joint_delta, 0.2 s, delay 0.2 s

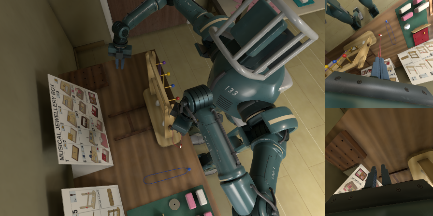R joints 89 78 -96 103 93 -66 -48, 459 -380 146, 24 19 -95, -93 32 -17, 14. L joints 122 41 -80 120 119 -97 40, 327 111 391, 15 -10 -98, 69 72 3, 0. Torso joints 366. Base. Camera 455 363 1097, -12 -42 -90, -95 31 -2

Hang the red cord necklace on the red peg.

R499500499500499501501500 L487434566580507564424500
